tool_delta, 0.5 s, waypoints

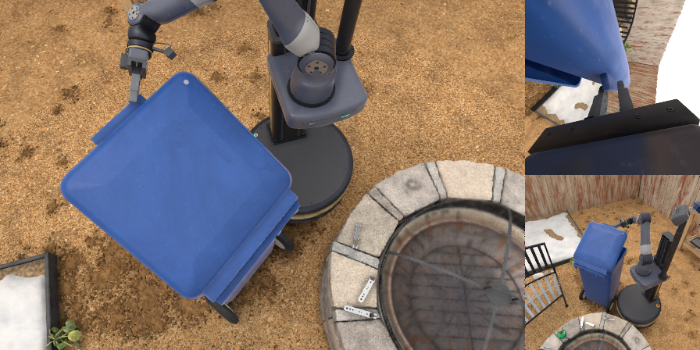R -376 835 599, -13 36 -93, 32 -87 -38, 20. Camera 1555, -3 91 40, 100 3 0

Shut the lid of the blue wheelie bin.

R507378520483501519499
